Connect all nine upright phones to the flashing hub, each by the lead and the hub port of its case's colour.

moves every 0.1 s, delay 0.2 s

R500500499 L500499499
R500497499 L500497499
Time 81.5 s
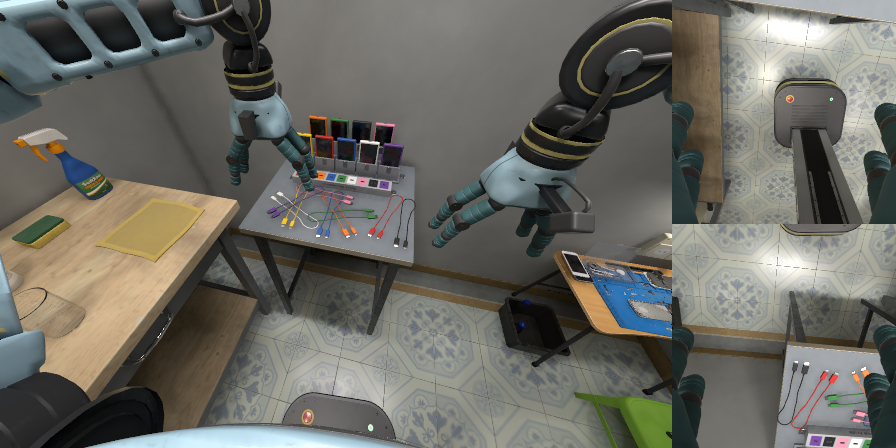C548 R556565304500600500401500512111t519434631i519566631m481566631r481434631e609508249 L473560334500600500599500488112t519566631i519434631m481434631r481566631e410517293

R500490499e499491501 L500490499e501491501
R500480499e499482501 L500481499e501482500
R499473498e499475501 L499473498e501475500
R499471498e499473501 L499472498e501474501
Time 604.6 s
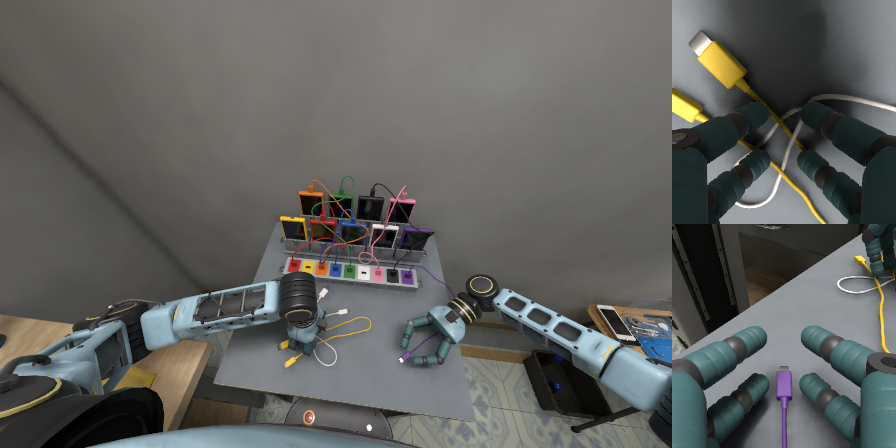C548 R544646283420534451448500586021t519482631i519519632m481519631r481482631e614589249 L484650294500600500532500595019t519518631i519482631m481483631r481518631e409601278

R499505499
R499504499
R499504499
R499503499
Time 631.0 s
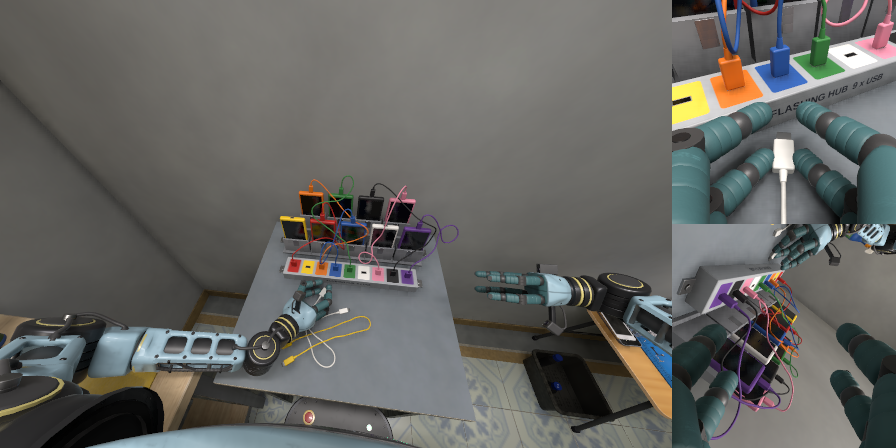C548 R588618311405521521470422445096t519443634i519555634m481554634r481445634e626571233 L491648322552534578583500445014t519515632i519485631m481486633r481514632e395594271

hold
Rt500500499
R498499498502500497500t500512500i500489500m500489500r500511500 L499497500
R496498495505499493500 L499492499
R491499493508497487500t500511499i500489499m500489499r500510499 L498485498500502499500
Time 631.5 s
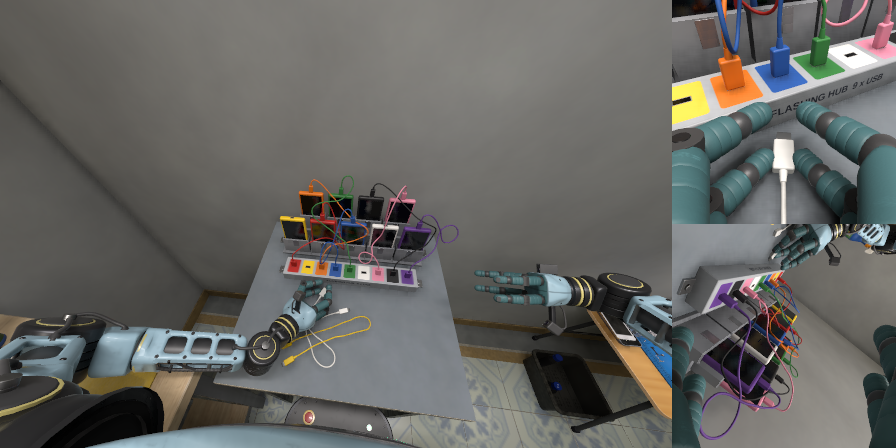C548 R588618311405521521470422445111t519434631i519566631m481565631r481434632e626570233 L491648322552534578583500445014t519515632i519485631m481486633r481514632e395594271

R486500494511495482500t500509499i500490499m500490499r500509499 L497477496501505499500
R480503496513494479500t500510499i500490499m500489499r500510499 L496472494501509498500
R476505499514493477500t500512493i500488495m500488494r500511497 L495469493502512497500
R472507500514492477500t500513487i500488489m500487488r500512491 L494469492503515497500
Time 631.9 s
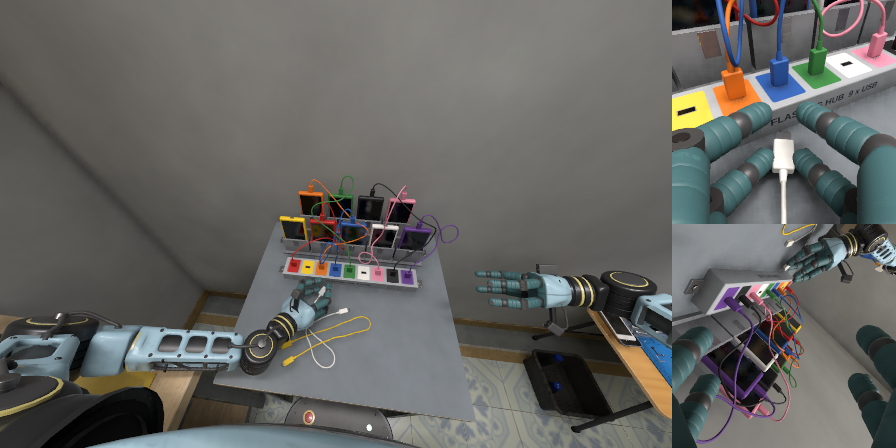C548 R585618309408534520461433437086t519449631i519552631m481551631r481448631e627564230 L490643321555534577581500442014t519515632i519485631m481486633r481514632e391590271

R469508500514490477500t500517483i500483483m500483483r500515485 L494470491503518496500
R465510500513489477500t500513486i500485485m500485485r500516484 L493471490504519496500
R461511500513488477500t500510490i500488488m500489489r500513487 L492472489504520495500
R458512499512488477500t500508494i500491492m500491492r500509490 L491473488504519495500
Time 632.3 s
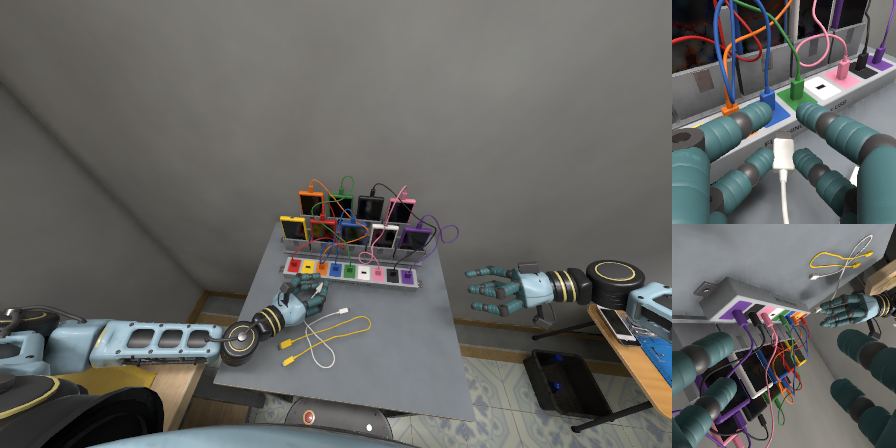C548 R576621309418554519454456423051t519468617i519535620m481534619r481464622e628561229 L489633318568529567570499429014t519515632i519485631m481486633r481514632e384579268

R457512499511487477500t500509497i500492495m500492496r500508494 L490474486504519496500
R456513498510487478500t500510498i500491497m500491497r500507496 L491478485503516497500
R455514499510486478500t500505500i500491499r500509499 L492483486502511498500
R455514498509485478500t500505500i500494499m500494499r500506499 L494489489501506498500
